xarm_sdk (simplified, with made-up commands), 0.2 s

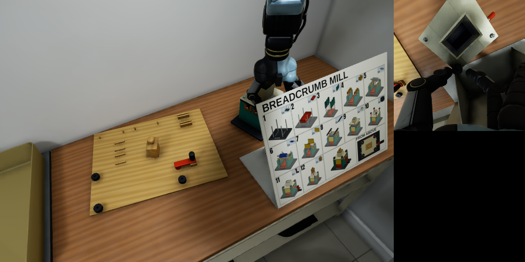R 626 -118 147, -2 -5 -100, -50 -87 5, 30, tips 0 -28 176, 30 125 157, 0 25 178, -30 122 159. Base. Camera 220 311 653, 62 -25 -74, -45 -89 -8
arm.set_servo_cartesian([626.1, -117.7, 146.9, 177.0, -0.1, -29.9])
arm.set_gripper_position(168)
arm.move_thumb(0.0, -28.4, 176.2)
arm.move_index(30.3, 124.5, 157.1)
arm.move_middle(0.0, 25.1, 177.9)
arm.move_ring(-30.3, 122.4, 159.1)
base.move(0.0, 0.0, 0.0)

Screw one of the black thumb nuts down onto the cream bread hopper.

arm.set_servo_cartesian([633.4, -127.4, 146.8, 177.0, -0.1, -29.9])
arm.set_gripper_position(167)
arm.move_thumb(0.0, -28.2, 176.2)
arm.move_index(30.3, 124.1, 157.5)
arm.move_middle(0.0, 24.9, 177.5)
arm.move_ring(-30.3, 125.1, 156.7)
